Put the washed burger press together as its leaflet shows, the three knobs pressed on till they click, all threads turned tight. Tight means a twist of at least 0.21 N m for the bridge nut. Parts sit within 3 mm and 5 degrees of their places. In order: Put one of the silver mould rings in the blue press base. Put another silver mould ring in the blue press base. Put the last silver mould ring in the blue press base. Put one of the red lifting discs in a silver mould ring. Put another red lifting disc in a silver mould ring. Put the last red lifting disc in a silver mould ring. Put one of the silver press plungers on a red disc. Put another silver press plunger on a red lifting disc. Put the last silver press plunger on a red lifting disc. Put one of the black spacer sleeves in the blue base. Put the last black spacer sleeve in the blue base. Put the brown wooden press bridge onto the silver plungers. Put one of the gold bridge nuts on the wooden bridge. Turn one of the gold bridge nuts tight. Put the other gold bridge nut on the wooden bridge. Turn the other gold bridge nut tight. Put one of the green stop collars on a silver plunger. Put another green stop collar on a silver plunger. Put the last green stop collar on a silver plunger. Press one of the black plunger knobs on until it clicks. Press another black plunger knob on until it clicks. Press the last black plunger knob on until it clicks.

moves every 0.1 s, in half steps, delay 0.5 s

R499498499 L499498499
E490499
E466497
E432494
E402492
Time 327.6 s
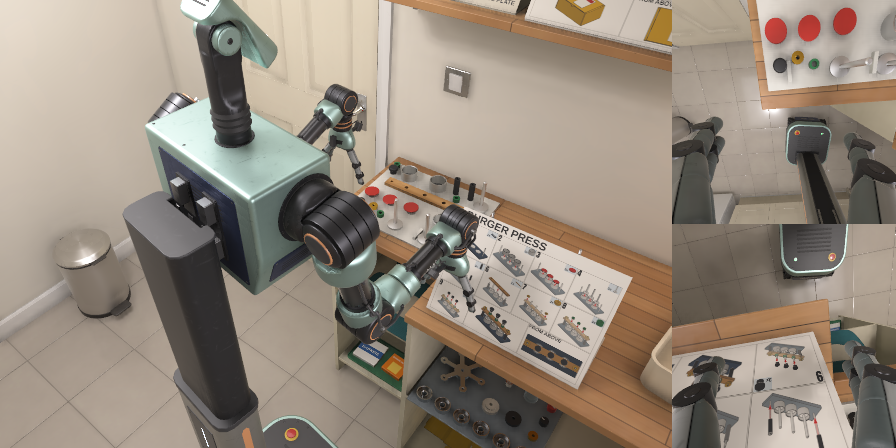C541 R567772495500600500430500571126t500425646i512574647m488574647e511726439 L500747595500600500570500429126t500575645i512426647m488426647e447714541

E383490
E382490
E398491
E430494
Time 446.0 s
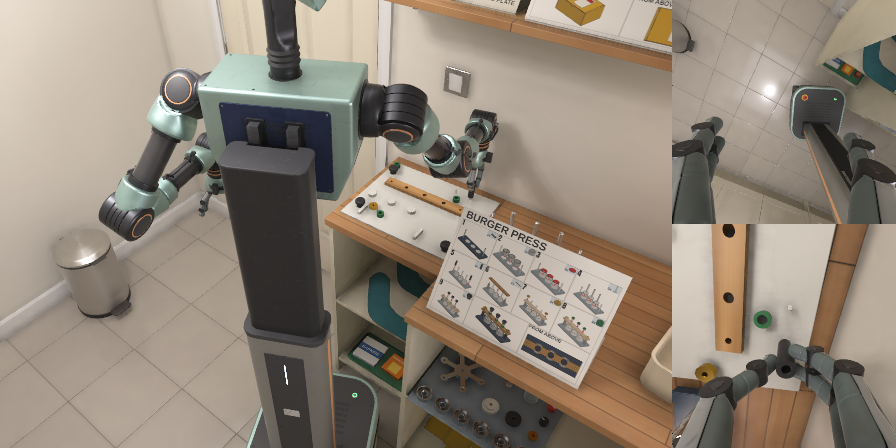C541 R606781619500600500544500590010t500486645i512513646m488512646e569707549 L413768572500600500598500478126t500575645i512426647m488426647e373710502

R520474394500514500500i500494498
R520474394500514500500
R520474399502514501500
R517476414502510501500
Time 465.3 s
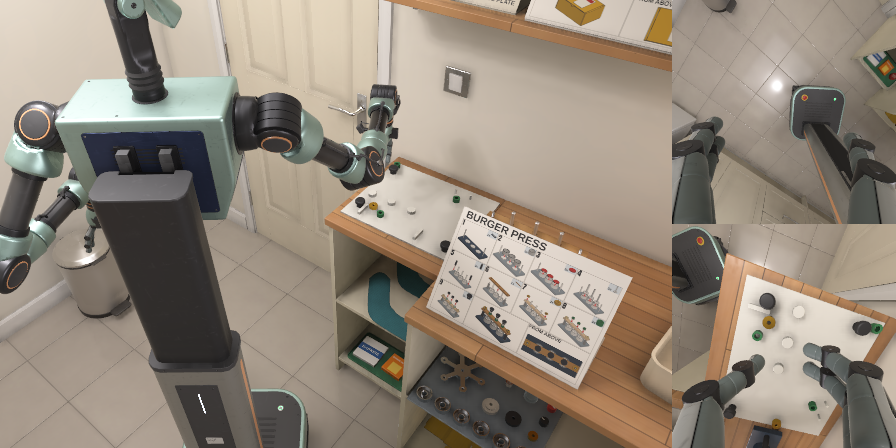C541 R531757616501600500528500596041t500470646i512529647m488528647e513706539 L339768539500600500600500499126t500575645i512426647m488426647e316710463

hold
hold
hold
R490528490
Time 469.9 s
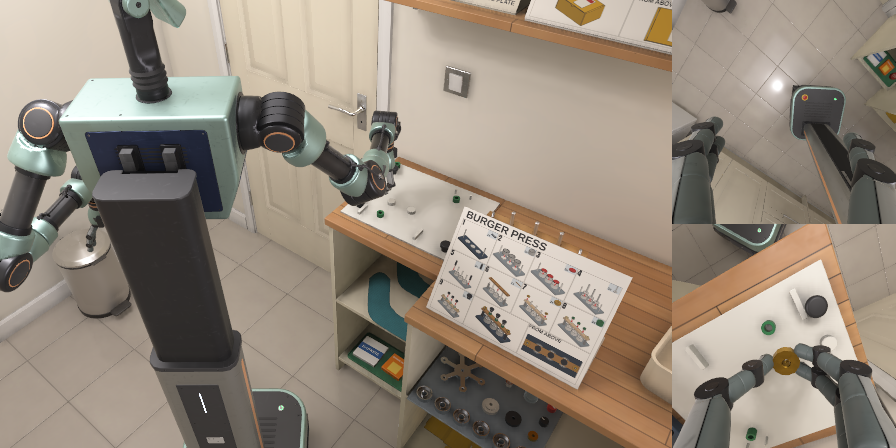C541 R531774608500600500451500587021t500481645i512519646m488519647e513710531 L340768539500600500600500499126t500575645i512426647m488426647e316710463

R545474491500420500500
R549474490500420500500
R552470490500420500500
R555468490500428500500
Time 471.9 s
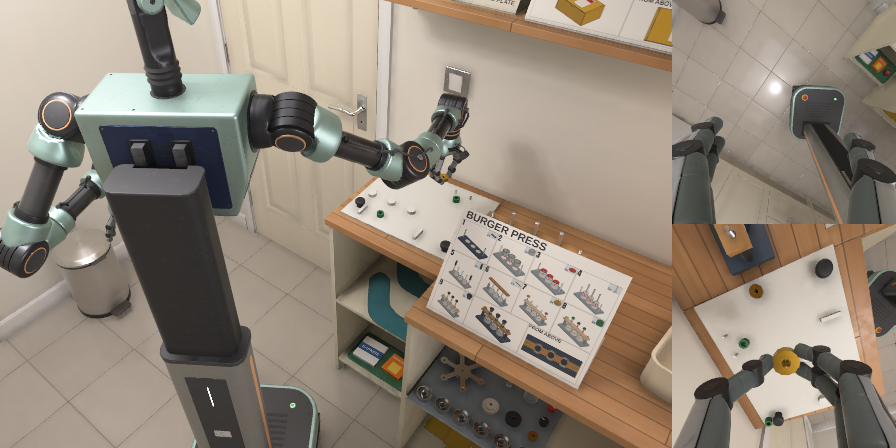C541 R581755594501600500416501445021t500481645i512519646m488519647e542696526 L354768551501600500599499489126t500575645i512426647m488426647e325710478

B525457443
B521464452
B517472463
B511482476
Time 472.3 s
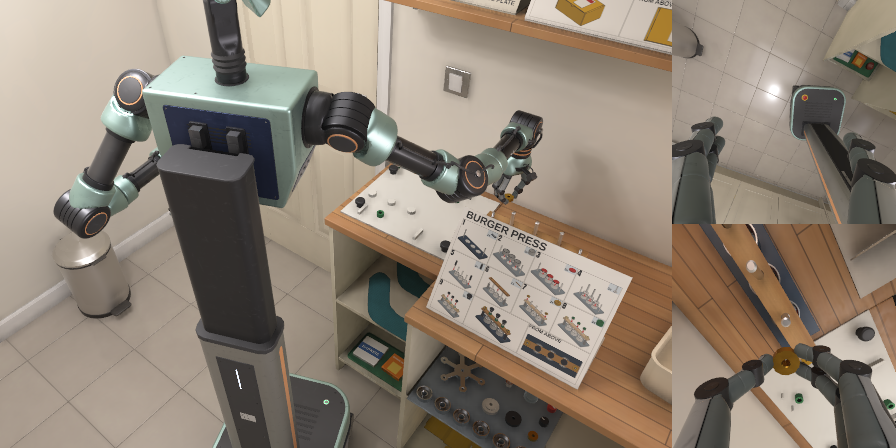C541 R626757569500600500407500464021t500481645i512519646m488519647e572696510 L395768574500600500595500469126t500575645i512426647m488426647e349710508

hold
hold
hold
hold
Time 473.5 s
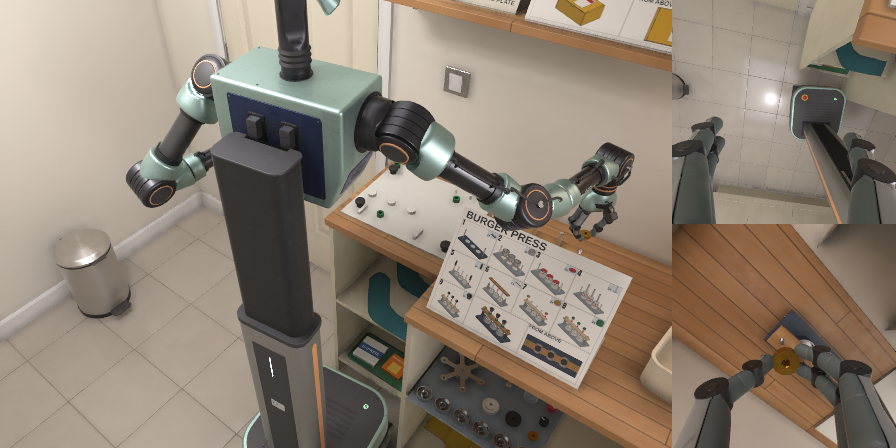C541 R663757532500600500401500485021t500481645i512519646m488519647e598696487 L439768587500600500586500449126t500575645i512426647m488426647e380710534

R499544502
R500538500
R496528499
R496518499
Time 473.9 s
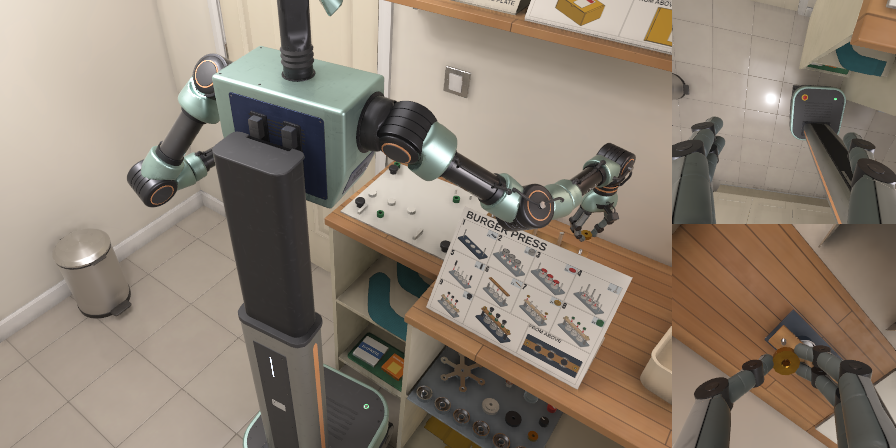C541 R663757532500600500401500485021t500481645i512519646m488519647e598696486 L439768587500600500586500449126t500575645i512426647m488426647e380710534

R496516499
R498514499
hold
hold
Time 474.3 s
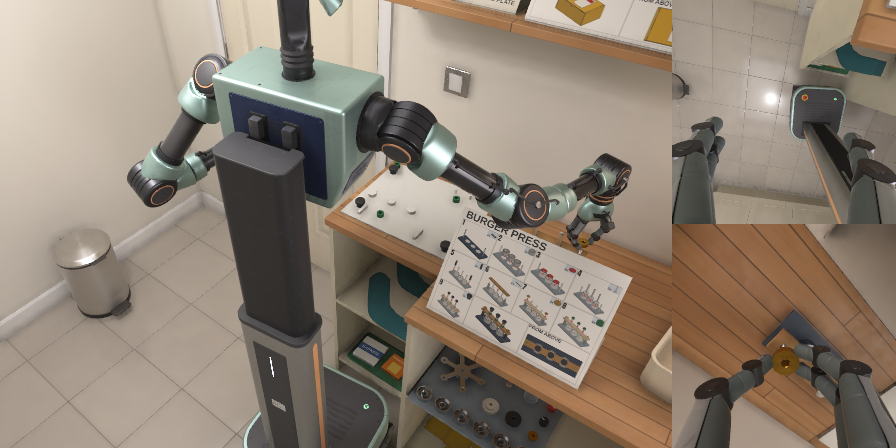C541 R664766532499600500401499485021t500480646i512519646m488518647e597698490 L439768587500600500586500449126t500575645i512426647m488426647e380710534

hold
hold
R495496497500546500500t500513495
R495496497499592498500t500514495i500492498m500489496
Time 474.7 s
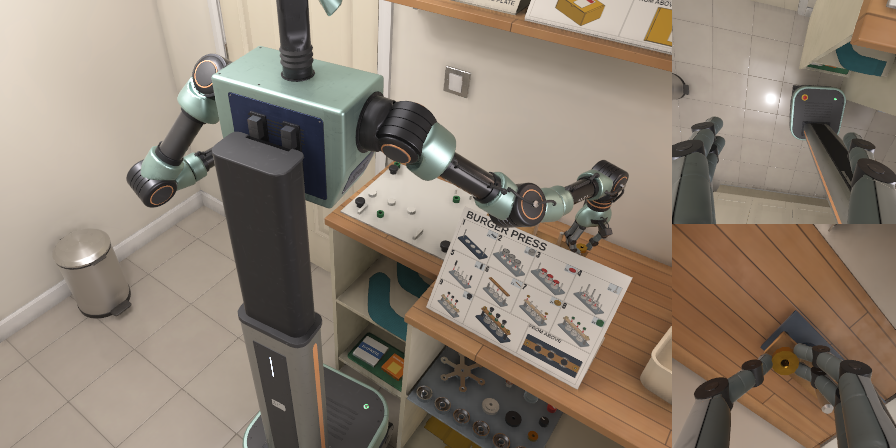C541 R664770532500600500401500485021t500480646i512519646m488518647e596699492 L439768587500600500586500449126t500575645i512426647m488426647e380710534

R495496497499610498500
R495496497500612500500
R495496497502614501500
R495496497500614500500
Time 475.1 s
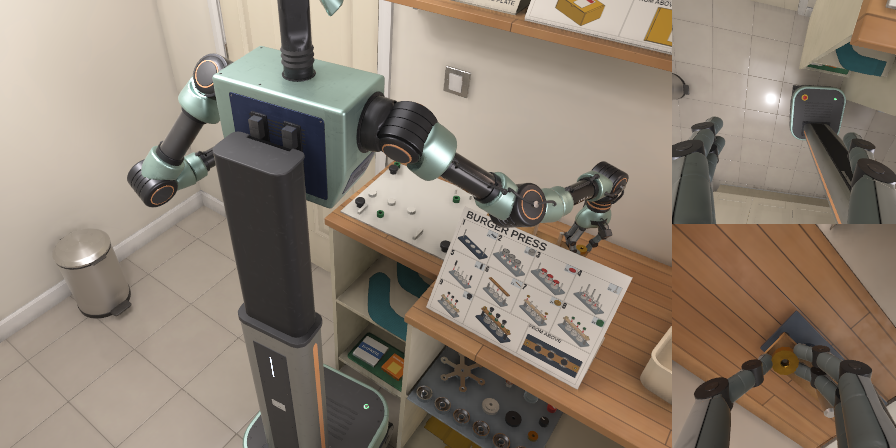C541 R664771532499600500401500485021t500480646i512518646m488518647e596699492 L439768587500600500586500449126t500575645i512426647m488426647e380710534

R494496498500612500500
R494496498500616500500
R494496498500614500500
R494496498500614500500
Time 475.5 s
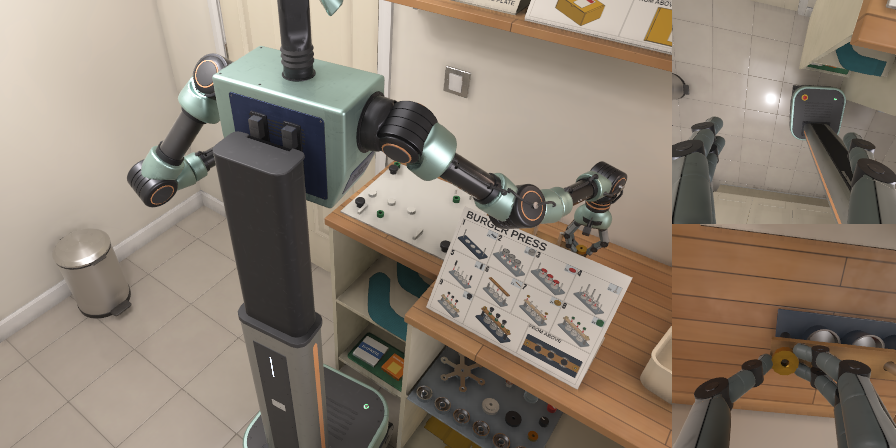C541 R664771532500600500418500558021t500480646i512518646m488518647e596699491 L439768587500600500586500449126t500575645i512426647m488426647e380710534

R494496498501616498500
R494496498501616498500
R494496498500614500500
R494496498500616500500
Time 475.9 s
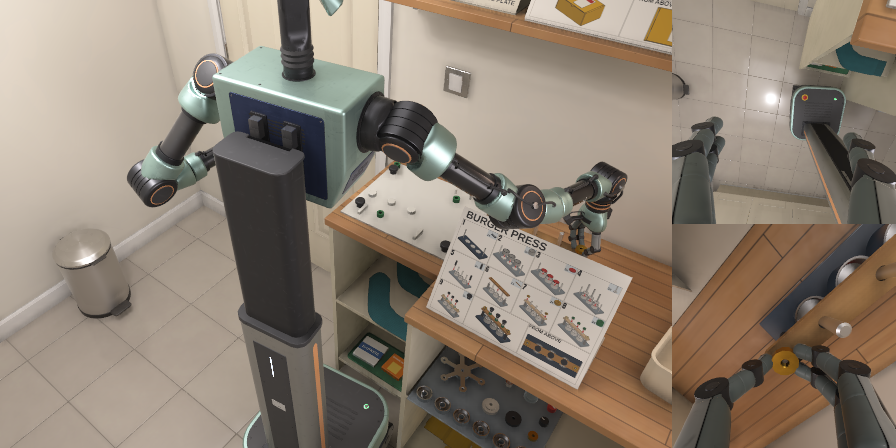C541 R664771532500600500490500600021t500480646i512518646m488518647e596699491 L439768587500600500586500449126t500575645i512426647m488426647e380710534

R494496498500614500500i500490497
R496496499501614498500
R496496499501614498500
R496496499500616500500
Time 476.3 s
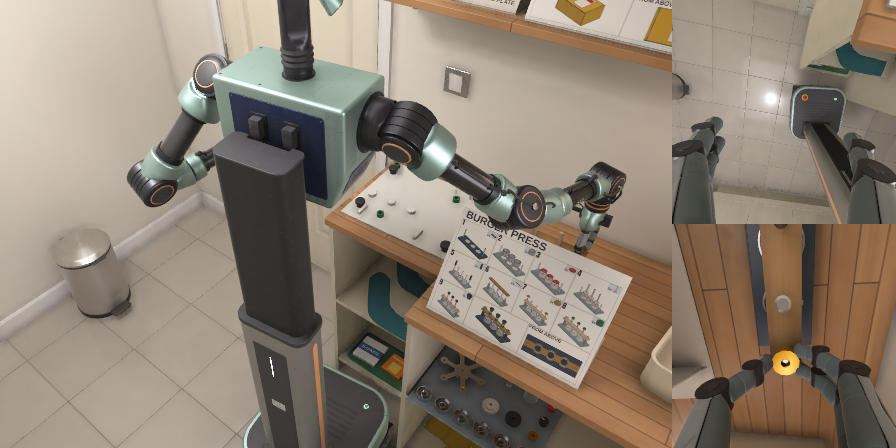C541 R663771532501600500569500572021t500481646i512519646m488518647e596700491 L439768587500600500586500449126t500575645i512426647m488426647e380710534

R496496499502612501500
R496496499500614500500
R496496499500612500500
R497496497501612498500
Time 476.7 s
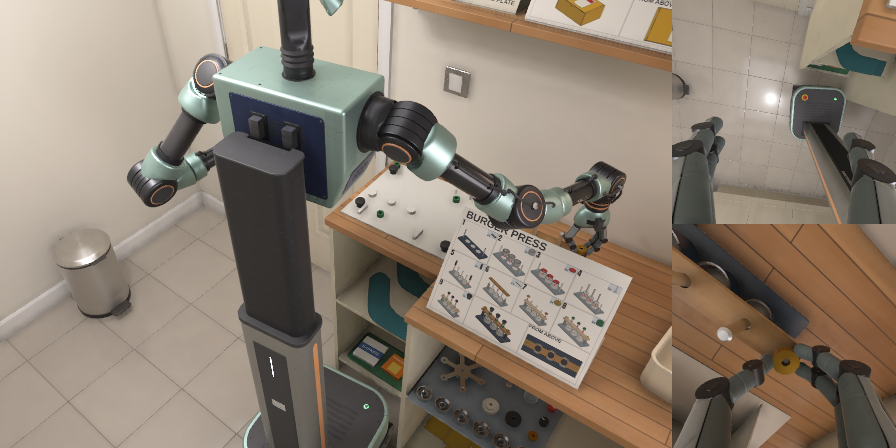C541 R663771532500600500600500505021t500481646i512519647m488519647e596700491 L439768587500600500586500449126t500575645i512426647m488426647e380710534

R497496497501614498500
R497496497500614500500
R497496497500616500500
R497496497500606500500
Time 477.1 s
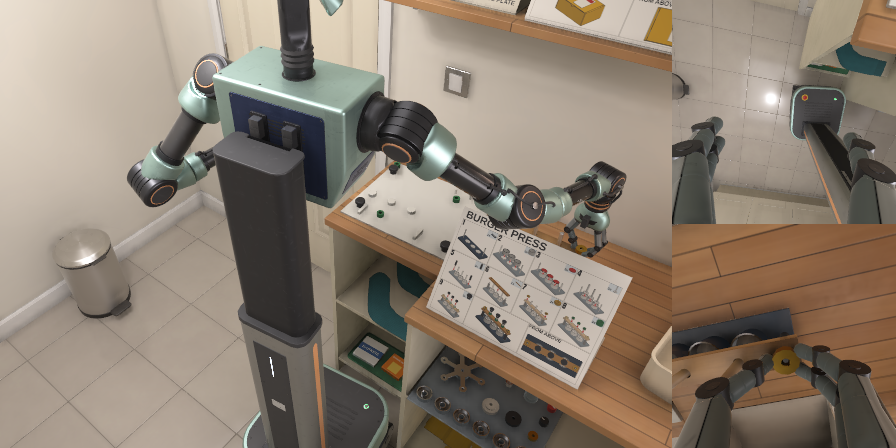C541 R663771532500600500560500420021t500481646i512519647m488518647e596699491 L439768587500600500586500449126t500575645i512426647m488426647e380710534

R497496497500570500500
R494496498500528500500
hold
hold
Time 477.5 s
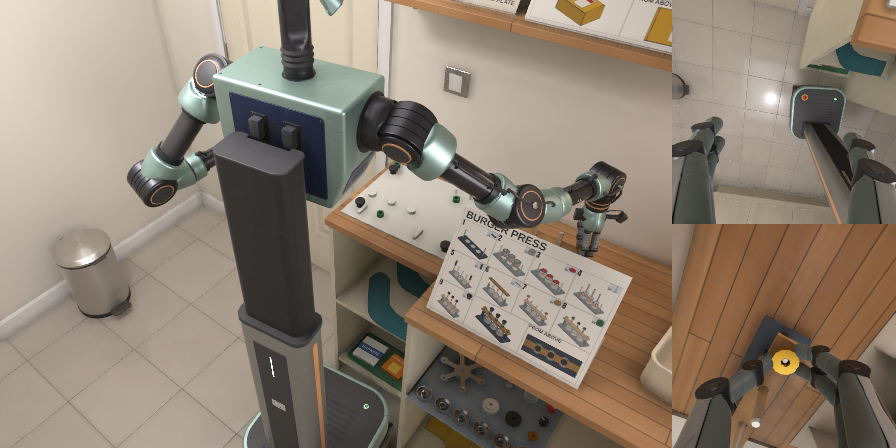C541 R664771532500600500478500403021t500481646i512519647m488518646e596699492 L439768587500600500586500449126t500575645i512426647m488426647e380710534

R496496499500500500500
hold
hold
hold
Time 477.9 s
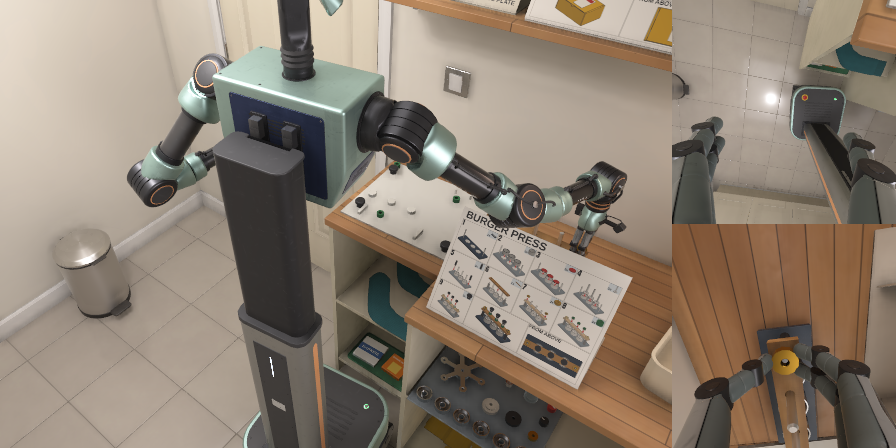C541 R664771532500600500432500427021t500480646i512518647m488518646e596699492 L439768587500600500586500449126t500575645i512426647m488426647e380710534

Rm500490497
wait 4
R496496499500498500500t500507498i500495499m500495499
R494496498500488500500t500499500i500499500m500499500
R494496498500448500500t500498500i500501500m500501500
R494496498500408500500t500498500i500503500m500503500
R496496499500392500500t500498500i500504500m500505500
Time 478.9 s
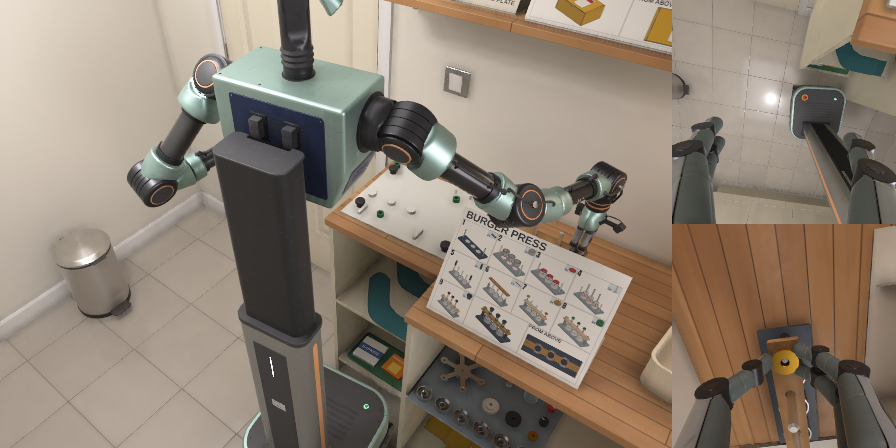C541 R664771532500600500432500427021t500480646i512518647m488518647e596699492 L439768587500600500586500449126t500575645i512426647m488426647e380710534

R498496499500390500500t500498500
R498496499500390500500
R496498499500390500500
R497498497500390500500t500500499
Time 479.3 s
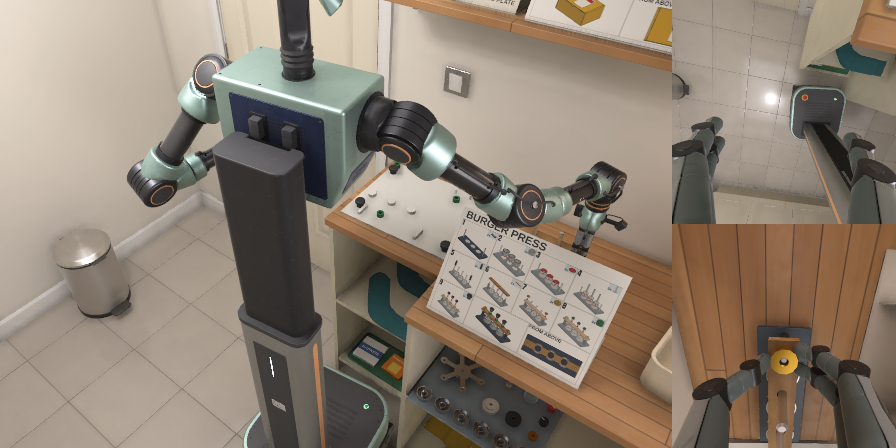C541 R663771532500600500454500411025t500477646i512520647m488518647e596699492 L439768587500600500586500449126t500575645i512426647m488426647e380710534

R497496497500390500500
R497496497500390500500
R497498497500390500500
R499498498500388500500
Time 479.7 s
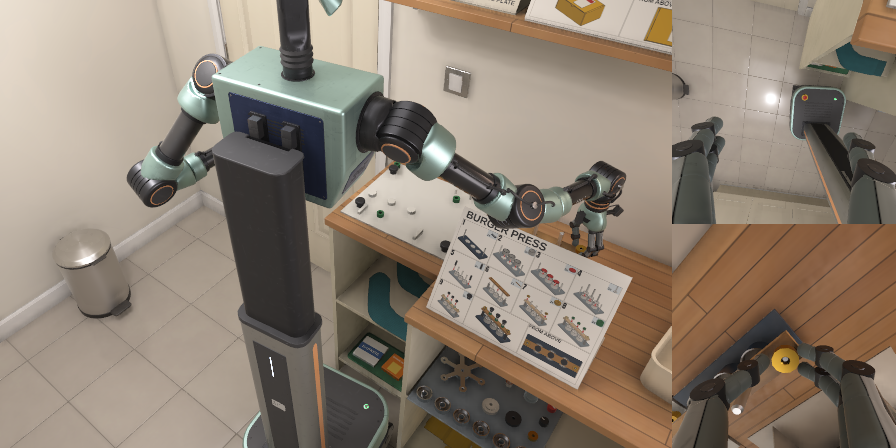C541 R663771532500600500525500403030t500476646i512523647m488523647e596699492 L439768587500600500586500449126t500575645i512426647m488426647e380710534

R499498498500390500500
R499498498500390500500
R499498498500390500500
R498496499498390499500
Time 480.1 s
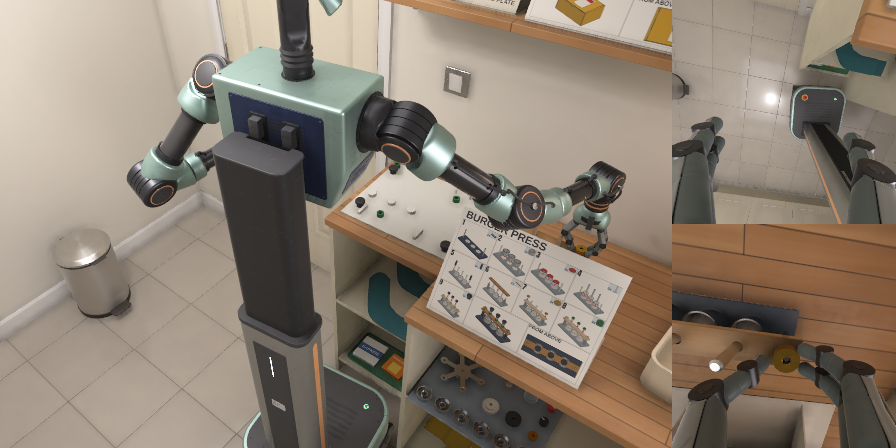C541 R663770532500600500594500465030t500476645i512523647m488523647e596699491 L439768587500600500586500449126t500575645i512426647m488426647e380710534

R498496499498388499500
R498498499500388500500
R499498498500388500500
R499498498500388500500
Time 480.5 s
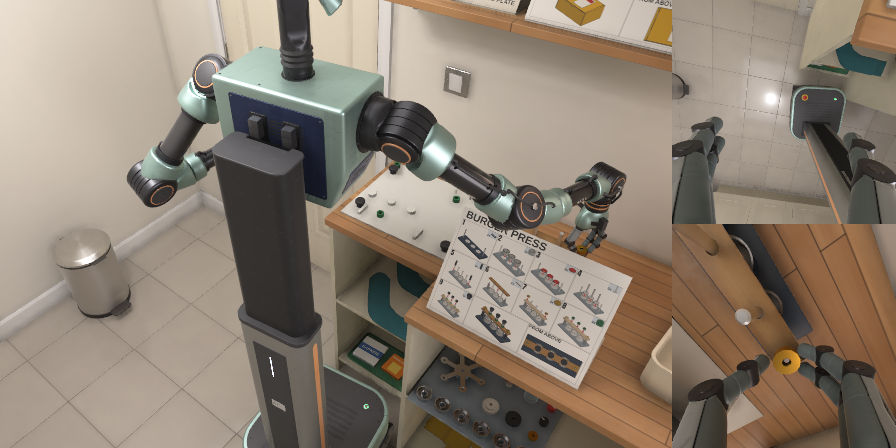C541 R663771532500600500593500537030t500476645i512523647m488523647e596699491 L439768587500600500586500449126t500575645i512426647m488426647e380710534

R499496498500388500500
R500496500500390500500
R500498500498390499500
R498498501498388499500
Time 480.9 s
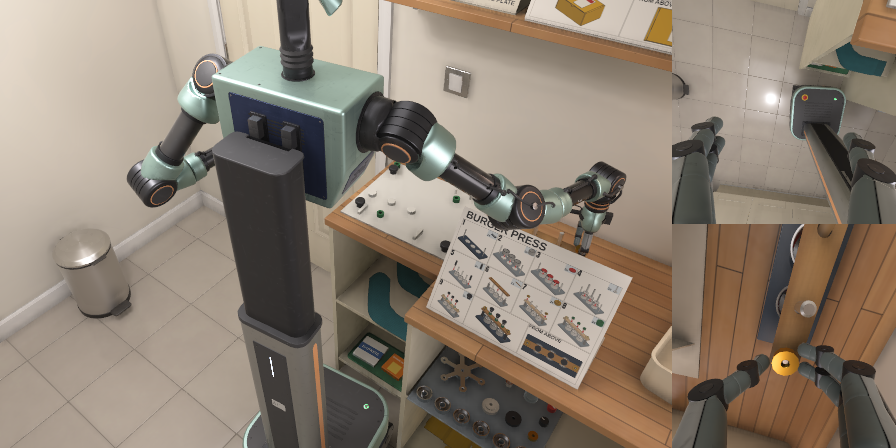C541 R663771532500600500524500597030t500476645i512523647m488523647e596699491 L439768587500600500586500449126t500575645i512426647m488426647e380710534

R498496501500388500500
R498496499500388500500t500502500i500497500m500497500
R498498499500388500500t500505500i500494500m500494500
R498498499500392500500
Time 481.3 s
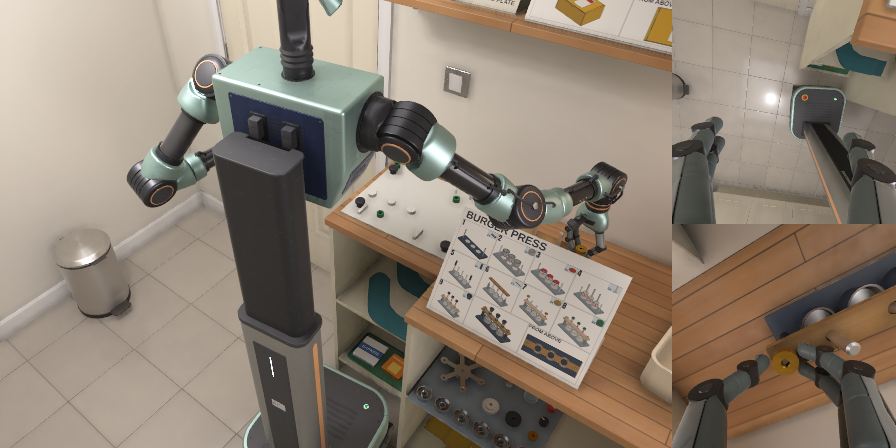C541 R663771531500600500443500582030t500476645i512523647m488523647e596699491 L439768587500600500586500449126t500575645i512426647m488426647e380710534

R498498499500422500500t500499500i500494500m500494500
R496498499500468500500t500499500i500494500m500499500
R496496499500526500500t500503499i500498499m500498499
R499496498500580500500t500510497i500496498m500496498
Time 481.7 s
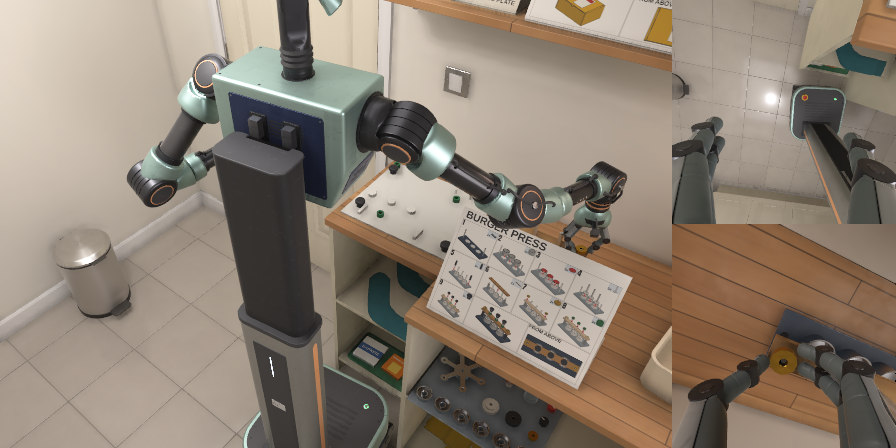C541 R663771532500600500401500512029t500476645i512522647m488522647e596699491 L439768587500600500586500449126t500575645i512426647m488426647e380710534

R501498498500606500500t500511497m500494498
R499498498500610500500t500511497i500495498m500493498
R497496497501612498500t500511496i500493497m500491497
R497496497501610498500t500512496i500491497m500490497
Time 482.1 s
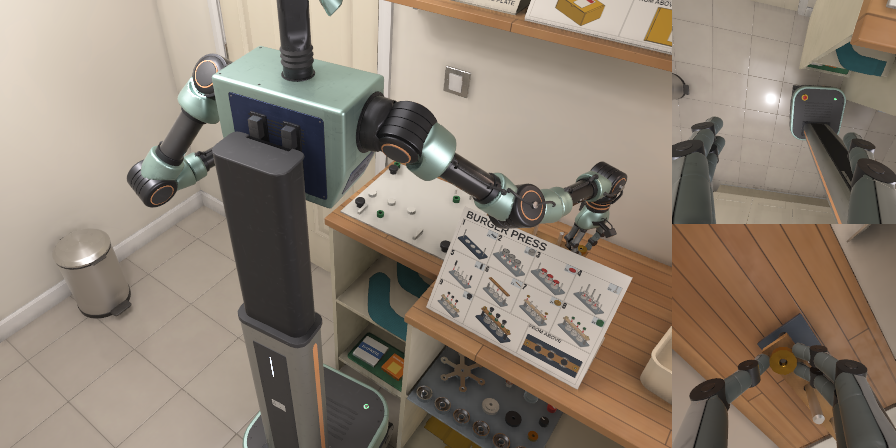C541 R663771532500600500405500470024t500476646i512517648m488517647e596699491 L439768587500600500586500449126t500575645i512426647m488426647e380710534

R497498497500612500500t500513495i500490496m500489496
R497498497500610500500
R495496497500614500500m500488496
R495496497500612500500
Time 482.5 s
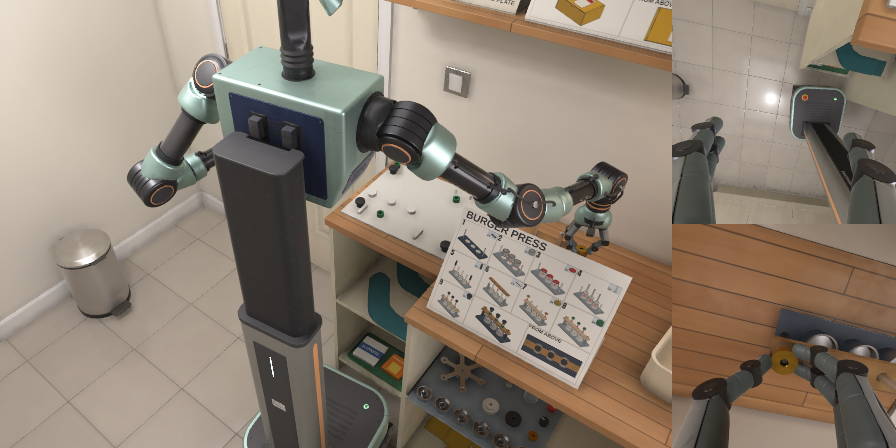C541 R664771532500600500411500546021t500479645i512517647m488518647e596699492 L439768587500600500586500449126t500575645i512426647m488426647e380710534

R495496497500612500500
R495496497500614500500
R495496497500610500500
R494496498500612500500
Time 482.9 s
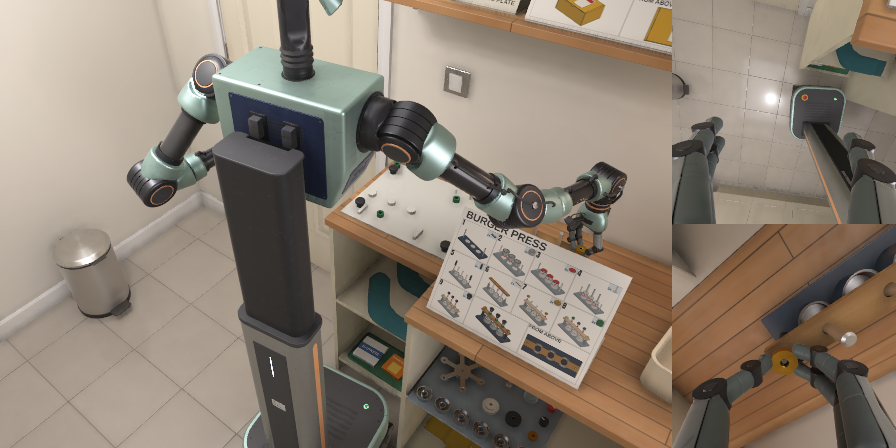C541 R663771532500600500475500597021t500480645i512517646m488518647e596699491 L439768587500600500586500449126t500575645i512426647m488426647e380710534

R494496498500610500500
R494496498500614500500
R494496498500612500500
R494496498500614500500
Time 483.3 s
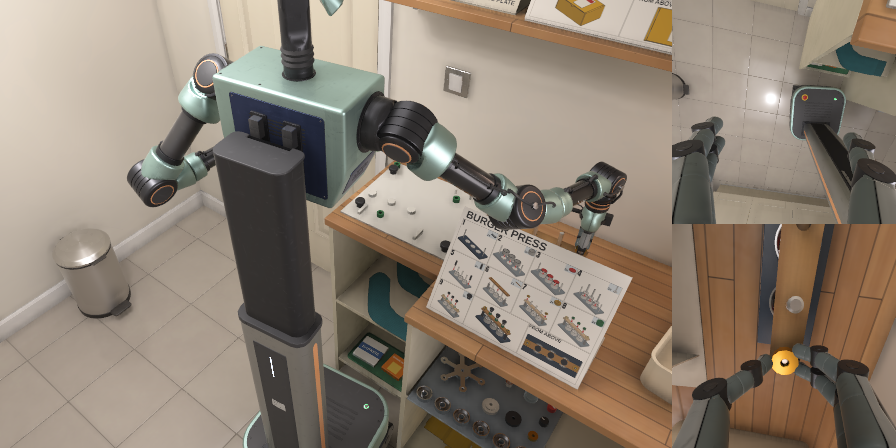C541 R663771532500600500557500582021t500480645i512517646m488518647e596699491 L439768587500600500586500449126t500575645i512426647m488426647e380710534

R494496498500612500500
R494496498500612500500
R494496498501612498500
R494496498501612498500
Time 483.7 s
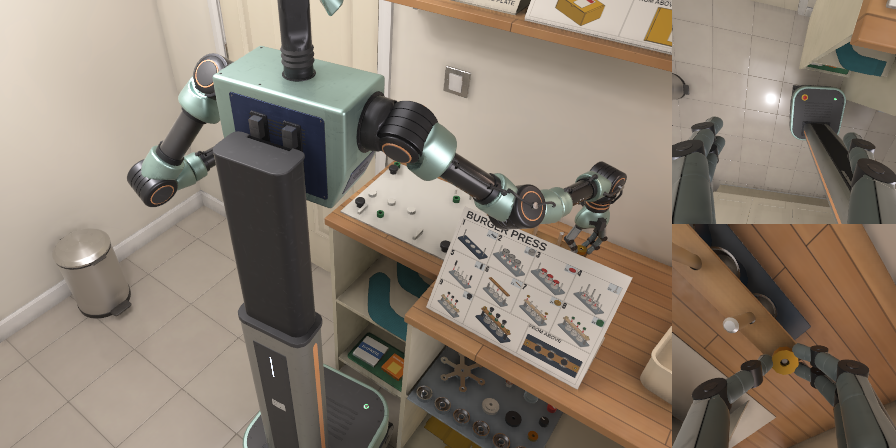C541 R663771532500600500599500512021t500480645i512517646m488518647e596699491 L439768587500600500586500449126t500575645i512426647m488426647e380710534

R494496498502612501500
R496498499502612501500
R496496499500612500500
R496496499500610500500
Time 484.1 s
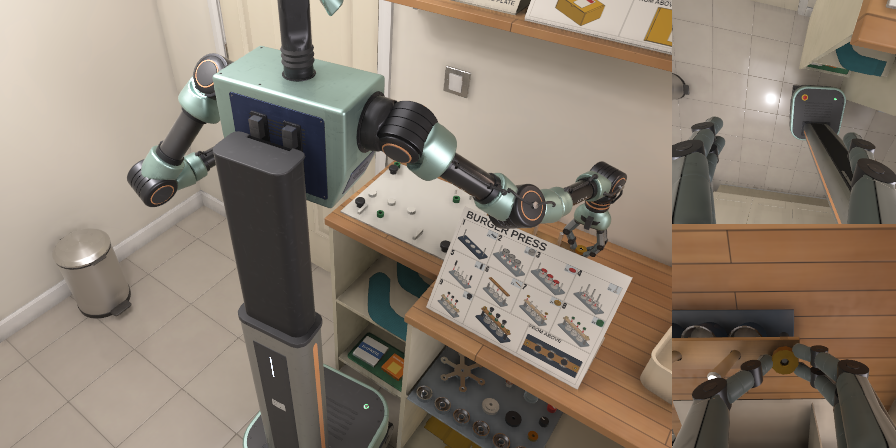C541 R663771532500600500574500433021t500480645i512517646m488518647e596699491 L439768587500600500586500449126t500575645i512426647m488426647e380710534

R496498499500614500500
R496496499500590500500
R496496499500544500500
hold
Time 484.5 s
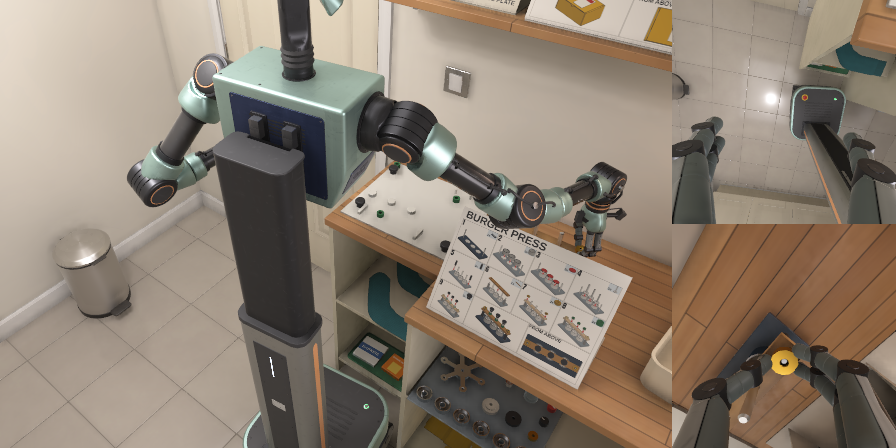C541 R664771532500600500499500400021t500479645i512517646m488517647e596699491 L439768587500600500586500449126t500575645i512426647m488426647e380710534

hold
Rt500511497i500493498m500491497
R496496501501488498500t500504499i500497499m500497499
R496496501500450500500t500499500i500501500m500501500
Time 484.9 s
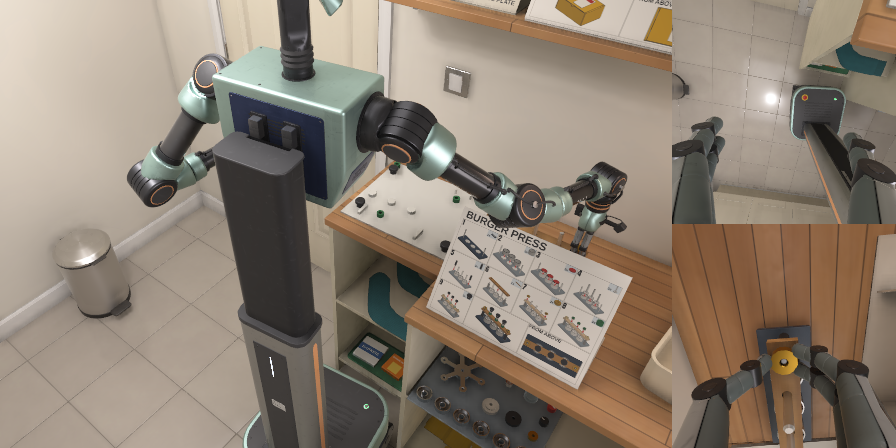C541 R664771532500600500433500426021t500479645i512517646m488517647e596699492 L439768587500600500586500449126t500575645i512426647m488426647e380710534

R496496501500410500500t500498500i500502500m500502500
R496498501500394500500t500497500i500503500m500504500
R496498499500388500500
R496496499500386500500
R496496499500388500500t500501499
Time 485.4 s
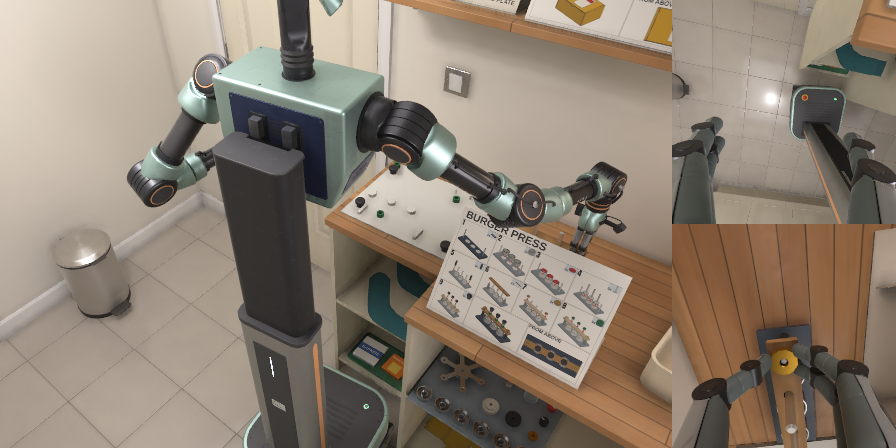C541 R664771532500600500433500426021t500479645i512517646m488517647e596699492 L439768587500600500586500449126t500575645i512426647m488426647e380710534

R498498499500390500500
R497498497500388500500t500501500i500499499
R497496497500388500500
R497496497500388500500
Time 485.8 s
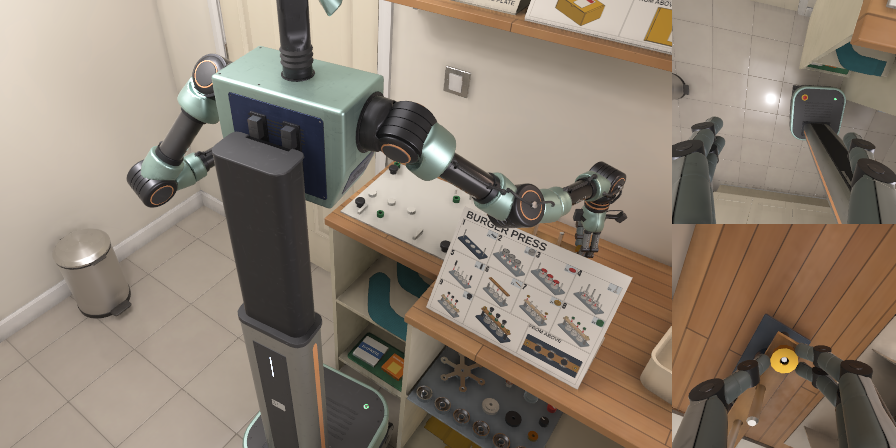C541 R663771532500600500504500400028t500476646i512521647m488520647e596699492 L439768587500600500586500449126t500575645i512426647m488426647e380710534

R497498497500388500500
R497498497500390500500i500498499
R499498498500386500500
R498498499500388500500
